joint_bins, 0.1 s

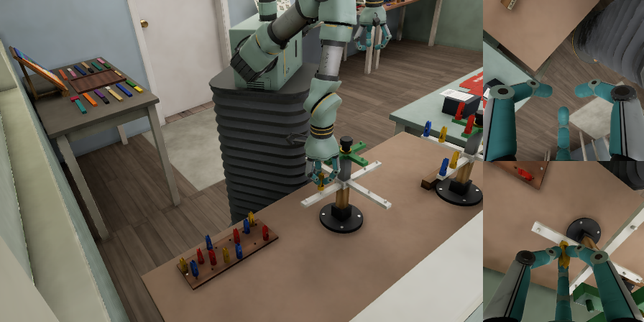R joints 134 10 147 131 73 21 9, 324 -390 209, 1 0 -100, 53 85 0, 8, tips 0 -11 145, 11 6 146, -11 6 146. L joints 124 44 -96 127 -95 109 -88, 350 177 414, 0 0 -100, -70 -71 0, 38, tips 0 27 132, 23 -13 132, -23 -13 132. Torso joints 415. Base. Camera 528 -1191 829, -41 72 -55, 90 43 -10

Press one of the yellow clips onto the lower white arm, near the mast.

128 128 128 128 128 128 128 0 128 128 128 128 128 128 128 128 128 128 128 128 128 128 128 128 67 128 128 128 128 128 128 128 128 128 128 128 128 128
